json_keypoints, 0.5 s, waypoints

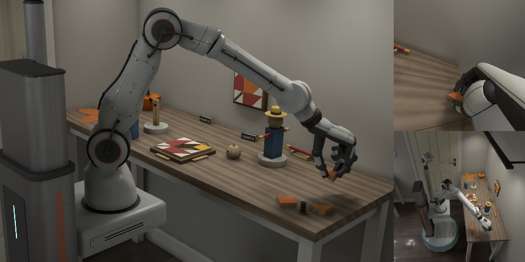R 597 -397 885, 7 -5 -100, 86 -51 8, 21, tips 22 46 176, 34 88 178, 9 88 177, -14 58 83, -30 58 75. Base. Camera -748 -1154 1499, 67 67 -32, 71 -70 3
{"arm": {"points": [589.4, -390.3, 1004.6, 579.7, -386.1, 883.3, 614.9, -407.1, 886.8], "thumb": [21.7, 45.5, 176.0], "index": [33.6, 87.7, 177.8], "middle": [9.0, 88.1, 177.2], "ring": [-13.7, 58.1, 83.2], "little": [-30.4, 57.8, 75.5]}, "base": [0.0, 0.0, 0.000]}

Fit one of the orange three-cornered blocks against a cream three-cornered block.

{"arm": {"points": [562.5, -319.3, 1044.2, 576.3, -331.2, 924.8, 599.6, -340.8, 931.3], "thumb": [22.3, 55.1, 173.7], "index": [32.8, 82.5, 176.9], "middle": [8.9, 83.9, 175.4], "ring": [-14.2, 60.6, 79.3], "little": [-30.4, 58.8, 72.5]}}
